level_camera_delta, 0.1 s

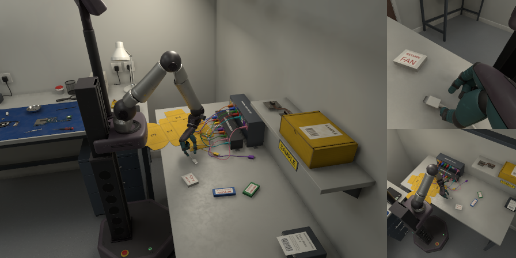R -47 923 1243, 25 87 -43, -87 0 -50, 16, tips 15 25 125, 15 69 125, 6 43 74, -10 40 66, -21 39 60. Base. Camera 1819, -2 53 85, 100 4 0

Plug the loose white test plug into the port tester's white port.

R510518484500502500500t500500500i499500500m500501500r500500500l500500499
